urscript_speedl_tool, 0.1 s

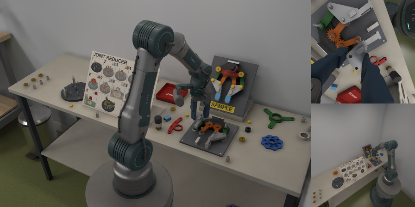R 136 966 1212, -7 100 2, -98 -6 -19, 42. Base. Camera 1911, -3 59 81, 100 5 0

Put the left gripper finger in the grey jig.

speedl(in_tool([0.087, 0.011, 0.064, 0.00, 0.03, -0.05]), a=5)
rq_move(158)
set_base([0.000, 0.000, 0.00])
